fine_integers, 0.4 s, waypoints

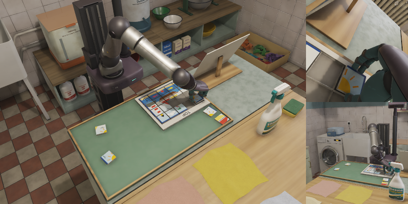R 548 238 42, 0 5 -100, 3 100 5, 45, tips 14 15 124, 23 74 125, 6 75 125, -10 43 56, -22 42 51. Base. Camera 1216 -446 950, -60 37 -70, 57 82 -5
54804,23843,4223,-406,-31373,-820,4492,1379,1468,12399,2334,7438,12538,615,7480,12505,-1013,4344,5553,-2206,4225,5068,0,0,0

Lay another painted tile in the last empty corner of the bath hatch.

54705,23888,3792,-419,-31371,-820,5047,1408,1091,12406,2346,7812,12531,619,7850,12507,-1026,4372,5537,-2147,4175,5114,-10,-6,-1
